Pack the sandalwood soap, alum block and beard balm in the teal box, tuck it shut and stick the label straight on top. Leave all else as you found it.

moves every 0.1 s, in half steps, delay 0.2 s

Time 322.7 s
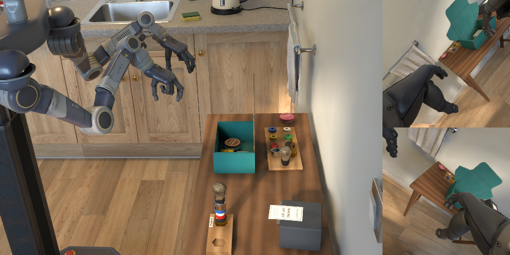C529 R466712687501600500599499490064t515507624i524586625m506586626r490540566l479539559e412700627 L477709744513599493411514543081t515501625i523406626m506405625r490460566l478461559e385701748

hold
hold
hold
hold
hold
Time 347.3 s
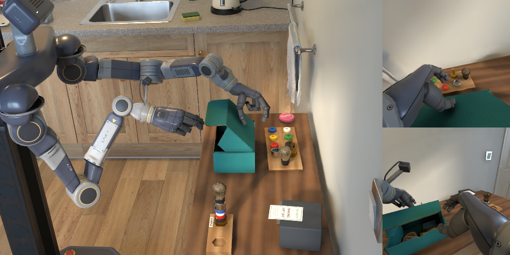C529 R491708627570564532564464432040t515519624i524574625m506574626r490541564l478538559e399746597 L542719648510591460401507489049t515485624i523421626m507420625r490460566l478461560e451697714

R501490512468482502500
R501490510470482502500 Lt498504500
R501490512470480504500
R503492512470480504500
R505492518470482502500 Lt498504500
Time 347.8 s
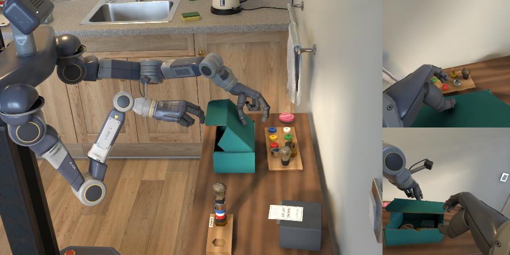C529 R492706629562575523576450458040t515519624i524574625m506574626r490541566l478539560e403744597 L542719648510591460401507489050t515485624i523421626m507420625r490460566l478461560e451697714

R508494526470482502500
R510498533470480504500
R512500539470480504500 Lt497505500
R515500541470482502500e532478502
R515500541470482502500
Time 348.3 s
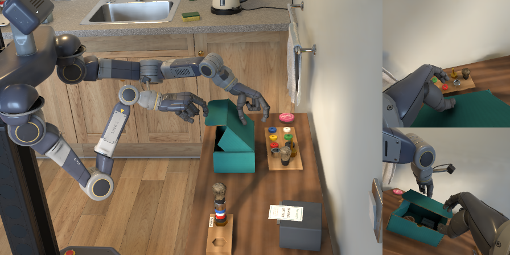C529 R494706636556582511583445488040t515519624i524574625m506574626r490541566l478539560e410740598 L542719648510591460401507489050t515485624i523421626m507420625r490460566l478461560e451697714

R512500531476486501500
R505500524486490501500
R503500512492494500500
hold
R498498500
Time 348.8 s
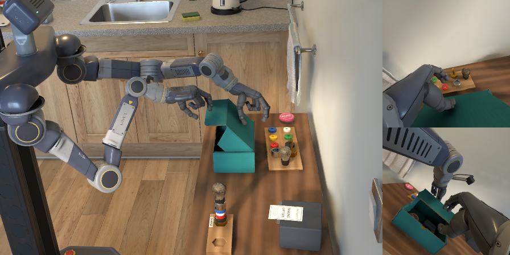C529 R498706645554584501584446510040t515519624i524574625m506574626r490541566l478539560e417735599 L542719648510591460401507489051t515486624i523421626m507420625r490460566l478461560e451697714

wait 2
R498502498 Lt497504500
R496508498 L498502498
R496516498 L500504498
R496524500500498498500 L504508498t498503500
R498524498500498496500 L514516497
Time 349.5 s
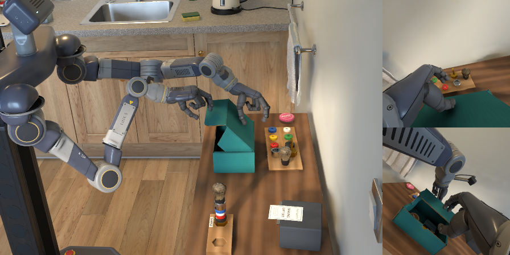C529 R498706645554584500584447511040t515519624i524574625m506574626r490541566l478539560e417735599 L542719648510591460401507489051t515486624i523421626m507420625r490460566l478461560e451697714

R498522498502500494500 L522526497
R502520498502502494500 L530534496
R504522498502500494500m501499499 L532538494
R506526498501500492500 L524530495
R510530497501500488500 L512518497t499502501
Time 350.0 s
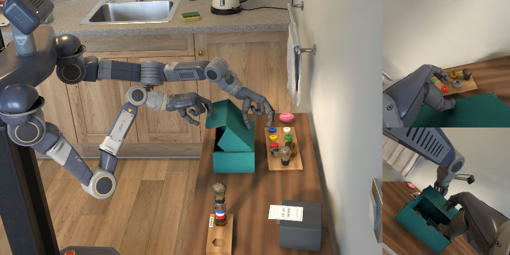C529 R498713645557582501582443511040t515519624i524574625m506575626r490541566l478539560e412739597 L547725648510591460401506490051t514487624i523421626m507420625r490460566l478461560e452698710

R514532499501500488500 L498504500
R518532497503500488500 L488492501t499502500
R522528497503500488500m500500501 L478478501
R522524497501500488500 L468468502
R520522497501500488500 L460462502e492492533
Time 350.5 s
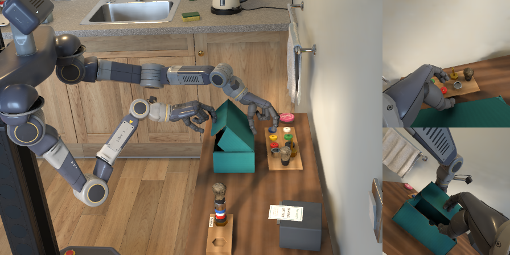C529 R502720645565576502575435510040t515519624i524574625m507574624r490541566l478539560e405744593 L550728647510591460401507489050t514485625i523421626m507420625r490460566l478461560e452698707

R516522497501500490500 L454464503
R506526498501500492500 L452470505t500505500
R496528498501500492500 L450480505
R490530499502500494500m499502501 L452488503
R488530499502500494500 L456498501t498509500
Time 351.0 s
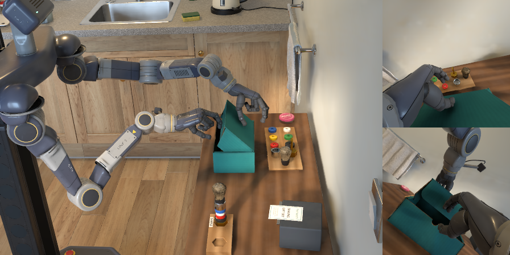C529 R506726644573568503568427510039t515519624i524574625m507573625r490541566l478539560e400746591 L540719648511591460401507489047t515482624i523421626m507420625r490460566l478461560e450698716

R480524499502502494500m499503501 L462508500502502498500
R474512498t500503500i500497500m500498501 L466516502502502494500t497511500
R475492486502500498500t500504500i500496500m500496500 L472524500501500490500
R480474469t500504500i500496500 L480530499501500488500t496512501e479528517
R496460442504500500500t500504500i500496500 L486532499501500486500
